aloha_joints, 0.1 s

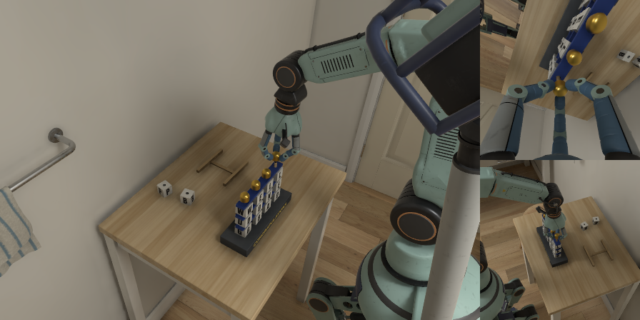R joints 10 -11 120 3 55 -3, 335 -57 195, 7 -1 -100, 99 -14 7, 19, tips 0 -18 146, 16 9 146, -15 9 146. Torso joints 152. Base. Camera 101 727 880, 30 -69 -66, -91 -42 3
[0.178, -0.183, 2.102, 0.045, 0.954, -0.056, 0.14, 0.000, -0.018, 0.146, 0.016, 0.009, 0.146, -0.015, 0.009, 0.146, 0.152, 0.000, 0.000, 0.000]

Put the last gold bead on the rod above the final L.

[0.183, -0.175, 2.102, 0.050, 0.954, -0.064, 0.03, 0.000, -0.014, 0.145, 0.012, 0.007, 0.145, -0.011, 0.006, 0.144, 0.152, 0.000, 0.000, 0.000]
